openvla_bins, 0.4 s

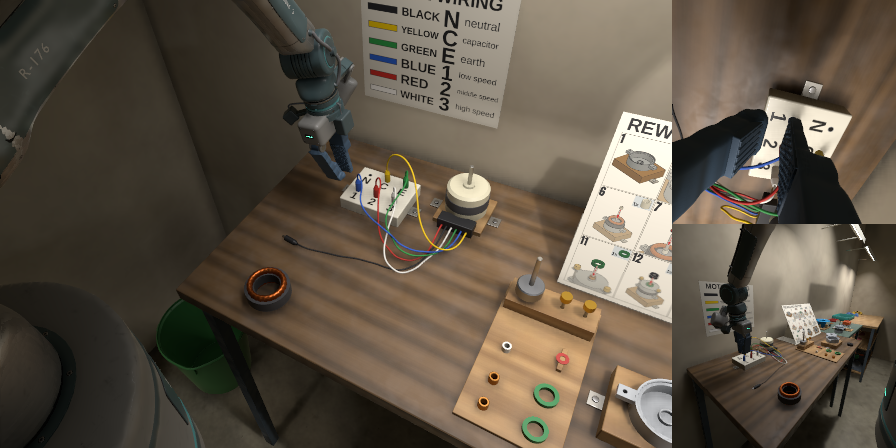R 14 -113 989, 24 66 71, 52 -70 49, 16. Camera 1557, -8 -69 -72

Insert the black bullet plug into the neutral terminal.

112 143 103 161 91 160 45
